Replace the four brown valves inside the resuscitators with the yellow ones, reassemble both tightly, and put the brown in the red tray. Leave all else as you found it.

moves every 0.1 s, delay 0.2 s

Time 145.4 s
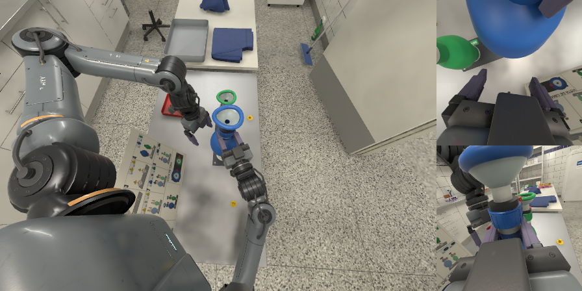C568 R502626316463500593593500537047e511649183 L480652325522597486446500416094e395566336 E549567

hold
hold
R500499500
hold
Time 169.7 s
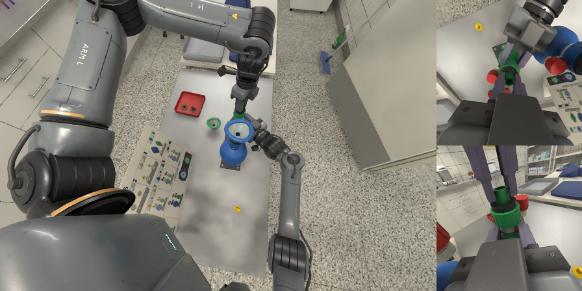C568 R518645347439514578579500561038e544626220 L519629345500600500456500410021e449539341 E549567

L500500500500446500500e500498499
L500500500500446500500
L500500500500450500510
L500500500500469500500e500502501
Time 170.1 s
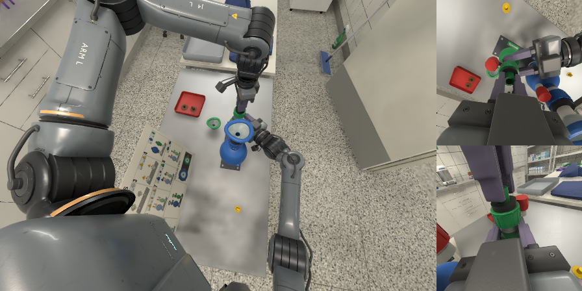C568 R518645347439514578579500561038e544626220 L519628345500600500526500404021e449539341 E549567

L500500500500489500500
hold
hold
hold
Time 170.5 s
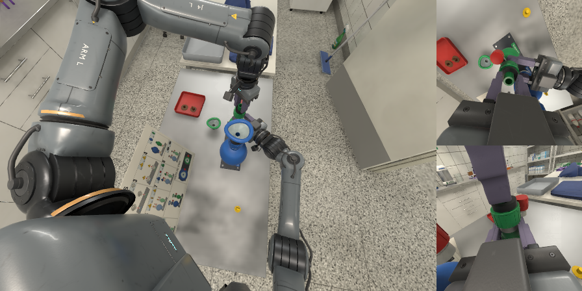C568 R518645347439514578579500561038e544626220 L519629345500600500561500420031e448540341 E549567

L500500500500523500500
L500500500500546500500
L500500500500553500500e503491496
L500500500500554500500
L500499500500554500500
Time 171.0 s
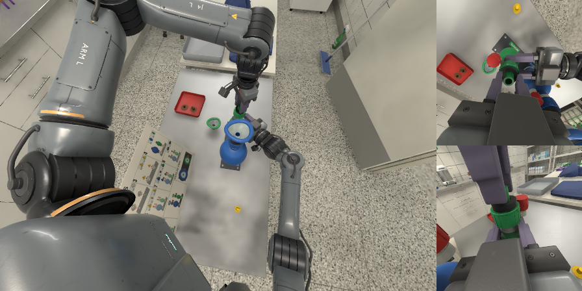C568 R518645347439514578579500561038e544626220 L519629345500600500530500405031e449539341 E549567

L500499500500554500500e503490496
L500500500500554500500
L500500500500554500500
L500500500500554500500e500499499
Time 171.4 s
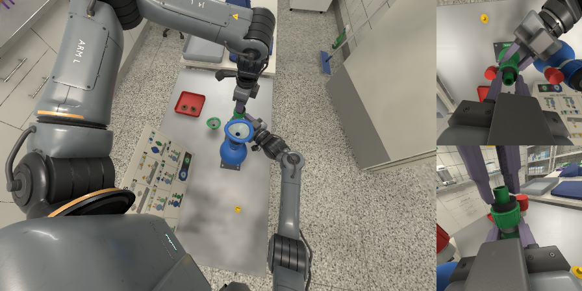C568 R518645347439514578579500561038e544626220 L519628345500600500451500413031e450534339 E549567

L500500500500553500500
L500500501500553500500e499503501
L500499501500554500500
L500500500500554500500e500500500
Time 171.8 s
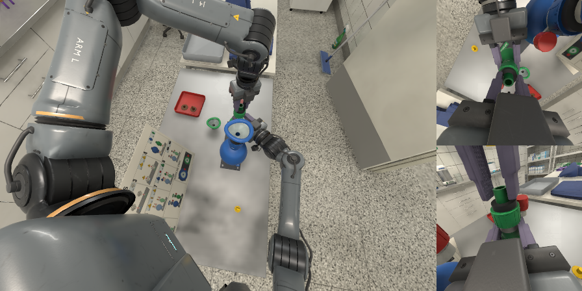C568 R518645347439514578579500561038e544626220 L519628344500600500401500486031e450533338 E549567

L501500500500554500500
L500501500500554500500e500500500
L500500500500554500500e498503502
L500500500500554500500
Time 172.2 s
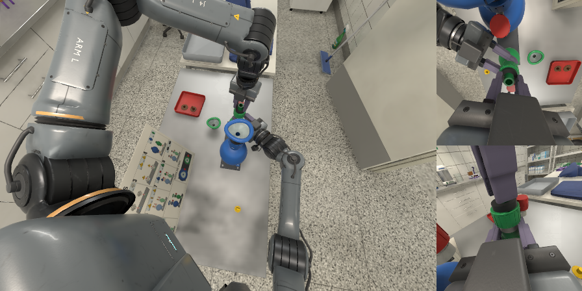C568 R518645347439514578579500561038e544626220 L519628345499600500416500555031e450532338 E549567

L500500500500554500500e499500500
L500500500500554500500
L500500500500554500500e499499500
L500499500500554500500e499503502
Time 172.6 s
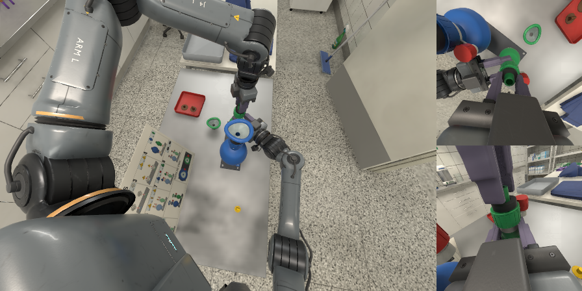C568 R518645347439514578579500561038e544626220 L519628345500600500483500599031e450533338 E549567

L500500500500554500500
L500501500499553500500e500500500
L500500500499550500500e500501500
L500500501500531500500
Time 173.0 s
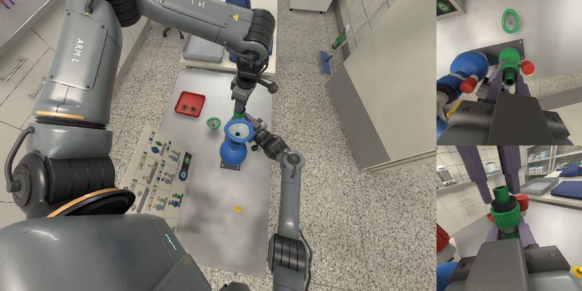C568 R518645347439514578579500561038e544626220 L519629344500600500568499573031e450533338 E549567

L500499500500511500500
L500500500
L500500500500500500470
hold
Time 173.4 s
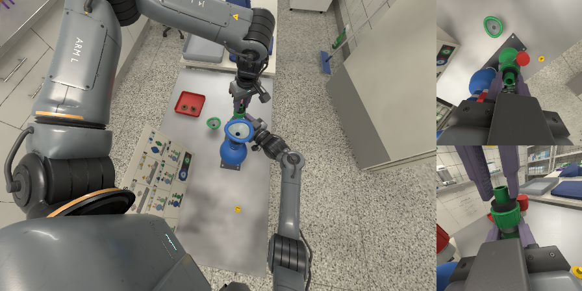C568 R518645347439514578579500561038e544626220 L519628345500600500591500542031e450533338 E549567

hold
hold
hold
hold
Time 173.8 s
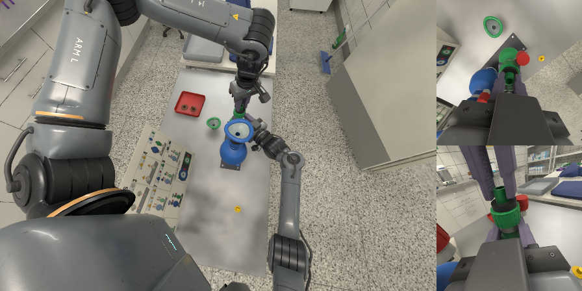C568 R518645347439514578579500561038e544626220 L519628345500600500591500542021e450533338 E549567

L500500500500496500500
L500500500500477500500
L500500500500457500500
L500500500500448500500
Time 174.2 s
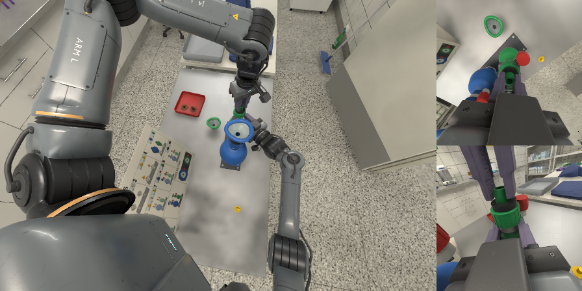C568 R518645347439514578579500561038e544626220 L519628345500600500588500548021e450533338 E549567

L500500500500446500500
L500500500500446500500
L499500500500446500500e500506502
L499500500500446500500e501500500
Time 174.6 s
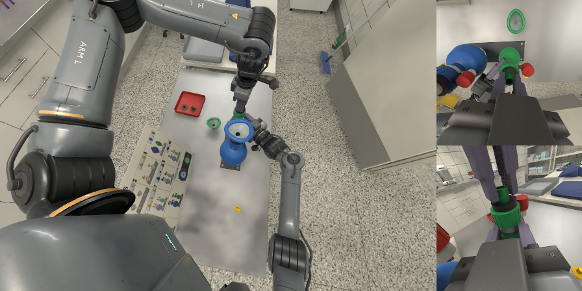C568 R518645347439514578579500561038e544626220 L520628345500600500528500596021e449537340 E549567

L500500500500446500500e501497499
L500500500500446500500
L500500499500446500500e501501500
L500500499500446500500e501498499
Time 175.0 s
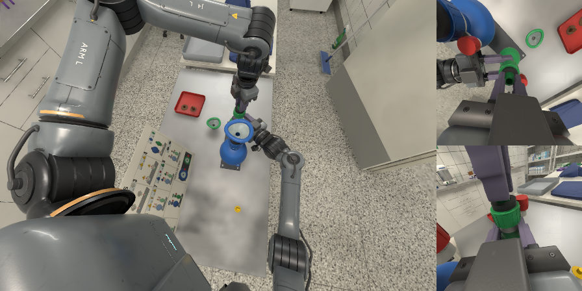C568 R518645347439514578579500562038e544626220 L519628345500600500449500586021e449538340 E549567

L500500499500447500500
L500500499500446500500e500497499
L500500500500446500500
L500500500500446500500e500503501
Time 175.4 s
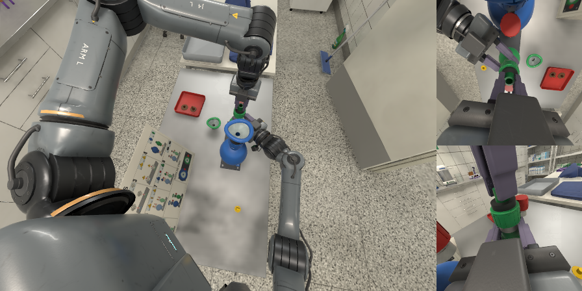C568 R518645346439514578579500562038e544626220 L519628345500600500402500521021e449539341 E549567

L500500499500446500500e500497499
L500500499500446500500
L500500499500446500500e499503501
L500500500500446500500e500497499
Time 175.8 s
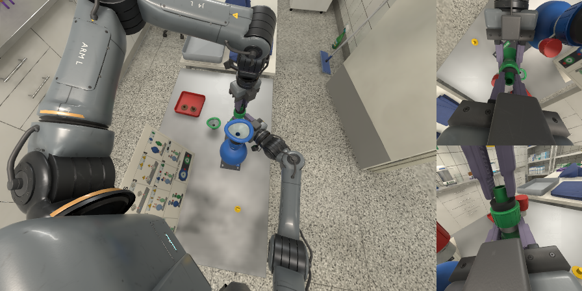C568 R518645346439514578579500562038e544626220 L519628345500600500418500443021e449538340 E549567

L500500500500446500500
L500500500500446500500e499504502
L501500500500446500500e500497499
L500500500500446500500
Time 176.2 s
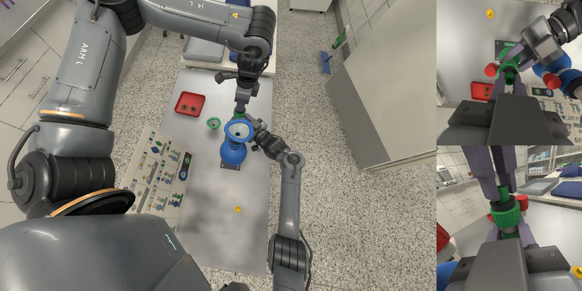C568 R518645347439514578579500561038e544626220 L519628345500600500496500400021e449539341 E549567

L500500500500450500510e499503501
L500500500500469500500
L500501500500489500500
hold
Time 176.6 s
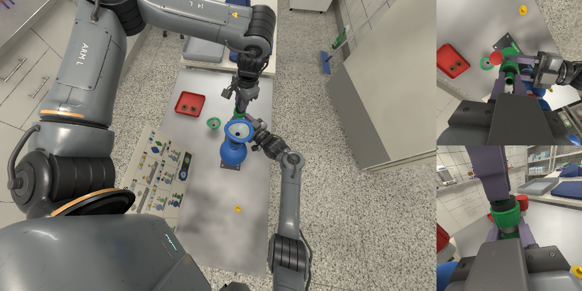C568 R518645347439514578579500561038e544626220 L519628345500600499557500418021e449539341 E549567

hold
hold
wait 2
L501499500500523500500
L501499500500546500500
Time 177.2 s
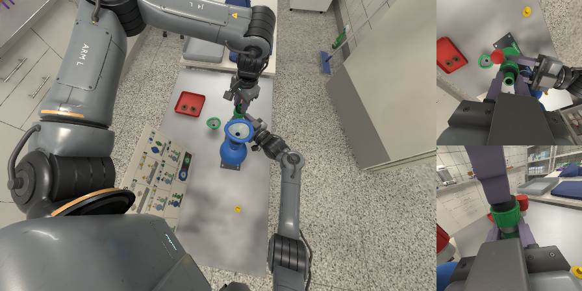C568 R518645347439514578579500561038e544626220 L519628345500600499561500420031e449539341 E549567

L500500500500553500500e501491497
L499500500500553500500
L500500500500554500500e501490496
L500500500500554500500
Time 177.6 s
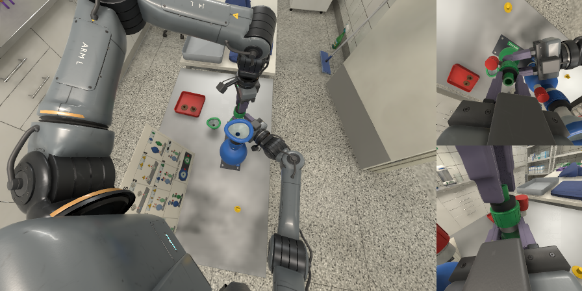C568 R518645347439514578579500561038e544626220 L519628344500600499511500401031e449537340 E549567

L500499500500554500500
L500500500500554500500
L500500501500554500500
L500500500500554500500
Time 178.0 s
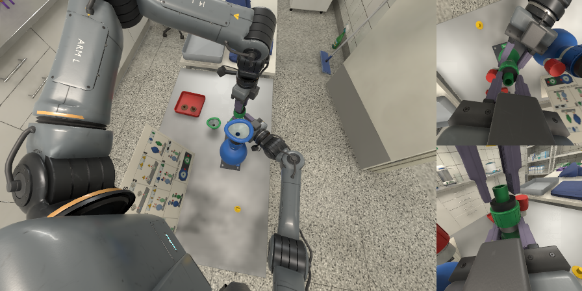C568 R518645347439514578579500561038e544626220 L519628344500600500434500424031e450534339 E549567

L500500500500554500500e498503502
L500500500500554500500
L500500501500553500500e499502501
L501500500500554500500
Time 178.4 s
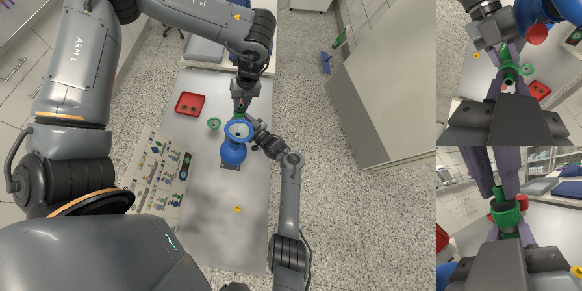C568 R518645347439514578579500561038e544626220 L519628344500600500400500497031e450533338 E549567

L500500500500554500500
L500500500500554500500e498502501
L500500500500554500500
L500500500500554500500
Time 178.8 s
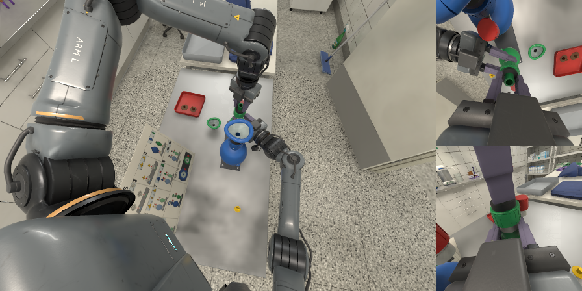C568 R518645347439514578579500561038e544626220 L519628345500600500429500571031e450532338 E549567

L500499500500554500500e499501501
L500500500500554500500
L500500500500553500500e499502501
L500500500500554500500
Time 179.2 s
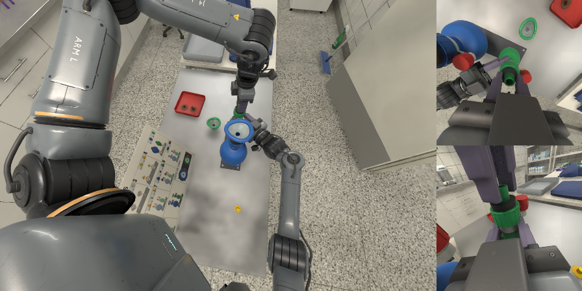C568 R518645347439514578579500561038e544626220 L519628344500600500514500599031e450533338 E549567

L500500501500554501500e500502501
L500500500500550501500
L500500500500531500500
L500500500500511500500
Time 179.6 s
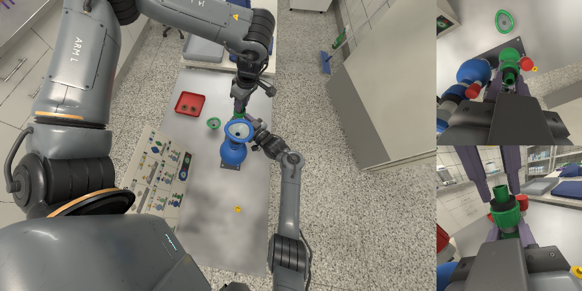C568 R518645347439514578579500561038e544626220 L519628345500600501576500565031e450533338 E549567

hold
L500500500500500500470
hold
hold
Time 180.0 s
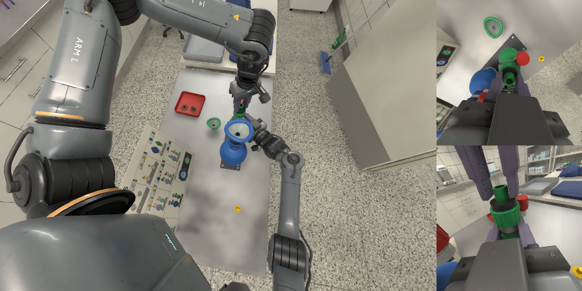C568 R518645347439514578579500561038e544626220 L519628345500600500591500542031e450533338 E549567

hold
hold
hold
L500500500500496500500
L500500500500477500500
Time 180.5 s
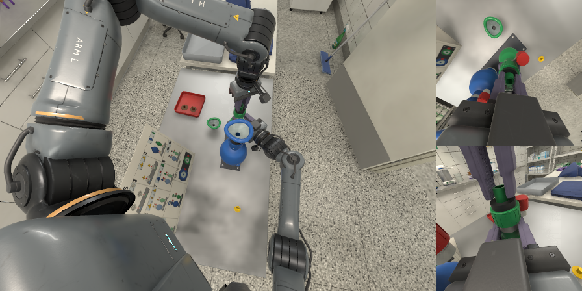C568 R518645347439514578579500561038e544626220 L519628345500600500591500542021e450533338 E549567

L500500500500457500500
L500500500500448500500
L500500500500446500500
L500500500500446500500
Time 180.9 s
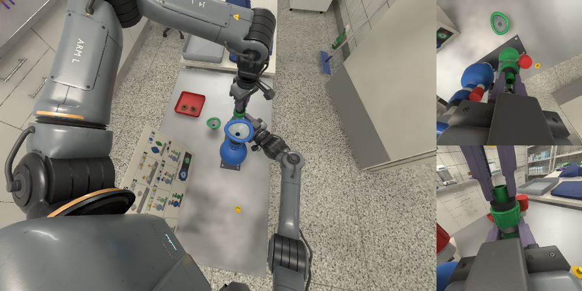C568 R518645347439514578579500561038e544626220 L520628345500600501572500570021e450534339 E549567

L499500500500446500500
L499500500500446499500e498500500
L500500500500446500500
L500500500500446500500e500502501
